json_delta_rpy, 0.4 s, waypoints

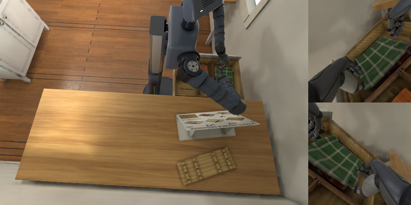R 470 -96 89, -4 4 -100, 100 9 -4, 34, tips 15 23 124, 21 71 126, 4 72 125, -13 72 122, -28 74 110. L 468 110 96, -4 -3 -100, -98 20 3, 21, tips 15 -29 124, 21 -65 125, 4 -65 125, -13 -65 122, -27 -67 109. Base. Camera -101 -630 1202, -1 30 -95, 100 6 1

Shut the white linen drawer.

{"right": {"position": {"x": 1.2, "y": -0.2, "z": 31.1}, "grip": 1.00, "thumb": {"thumb_x": 0.0, "thumb_y": -33.7, "thumb_z": -0.7}, "index": {"index_x": 0.0, "index_y": 31.2, "index_z": -0.8}, "middle": {"middle_x": 0.0, "middle_y": 34.2, "middle_z": 0.2}, "ring": {"ring_x": 0.6, "ring_y": 31.8, "ring_z": 0.0}, "little": {"little_x": -0.3, "little_y": 29.5, "little_z": -6.5}}, "left": {"position": {"x": -0.2, "y": 3.5, "z": 60.2}, "rotation": {"roll": -0.1, "pitch": -0.1, "yaw": -1.0}, "grip": 0.10, "thumb": {"thumb_x": 0.0, "thumb_y": -5.4, "thumb_z": 0.0}, "index": {"index_x": 0.0, "index_y": 6.2, "index_z": 0.0}, "middle": {"middle_x": 0.0, "middle_y": 7.1, "middle_z": 0.0}, "ring": {"ring_x": 0.0, "ring_y": 7.7, "ring_z": 0.0}, "little": {"little_x": 0.0, "little_y": 7.7, "little_z": 0.0}}}
